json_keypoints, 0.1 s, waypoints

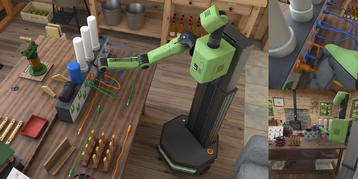R 607 -482 909, 53 1 -85, -66 -62 -42, 10, tips 17 29 107, 17 65 108, 6 43 72, -10 40 66. Base. Camera 1033 779 2345, -33 -55 -76, -86 51 0
{"arm": {"points": [543.0, -482.5, 1011.0, 616.8, -472.3, 915.7, 596.7, -491.3, 903.0], "thumb": [17.4, 28.9, 106.8], "index": [17.5, 65.2, 108.0], "middle": [6.0, 43.4, 72.2], "ring": [-10.0, 40.2, 66.1]}, "base": [0.0, 0.0, 0.000]}

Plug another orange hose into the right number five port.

{"arm": {"points": [536.6, -477.4, 1038.3, 609.9, -467.5, 942.8, 590.6, -485.8, 930.5], "thumb": [17.5, 29.9, 106.0], "index": [17.6, 63.9, 107.7], "middle": [5.7, 44.0, 73.8], "ring": [-10.0, 40.1, 66.5]}, "base": [-0.2, 0.0, 0.000]}
